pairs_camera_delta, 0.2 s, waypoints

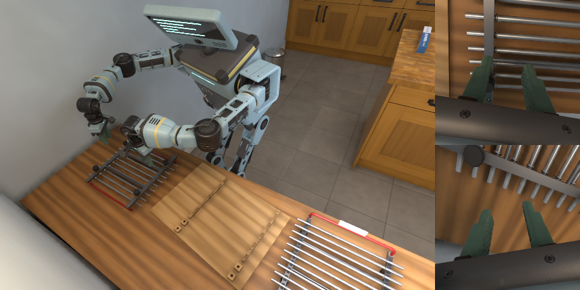R -556 -30 1227, 8 70 71, 2 71 -70, 38. L -319 73 1103, 8 69 72, -76 -43 49, 38. Base. Camera 1754, -8 -70 -71

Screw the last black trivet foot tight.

R: position x=-20 y=+10 z=-7 rotation rx=-3.1 ry=-29.6 rz=-30.2 | L: position x=-20 y=+12 z=-9 rotation rx=-3.2 ry=-29.6 rz=-30.5 | base forward=+0 left=+0 turn_left=+0.0
